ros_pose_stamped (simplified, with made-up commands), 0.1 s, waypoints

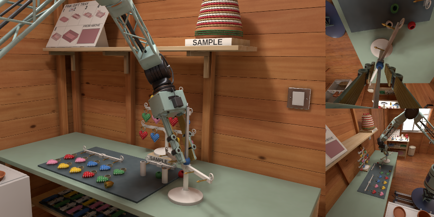R 804 -211 159, -14 -48 -87, 97 -26 -1, 41. Base. Camera -80 -737 510, 80 57 -17, 58 -81 1
pose: {position: {x: 0.8040, y: -0.2114, z: 0.1589}, orientation: {x: 0.766, y: 0.588, z: -0.208, w: 0.154}}
gripper: {position: 0.0409}
base: {forward: 0.0000, left: 0.0000, turn_left: 0.000}

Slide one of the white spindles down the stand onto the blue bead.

pose: {position: {x: 0.8038, y: -0.2116, z: 0.1597}, orientation: {x: 0.765, y: 0.590, z: -0.206, w: 0.158}}
